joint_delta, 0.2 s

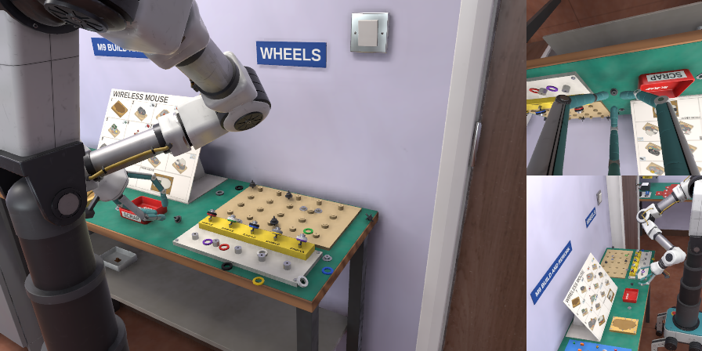R joints 59 -8 -132 113 21 -110 85, 321 144 55, 68 -6 -74, 46 81 36, 26, tips 0 -19 200, 17 10 200, -17 10 199. Torso joints 486. Camera -267 -622 545, 73 55 -40, 58 -81 -5

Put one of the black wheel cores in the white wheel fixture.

R496493481477491509493500t500500500i501500500m500500500
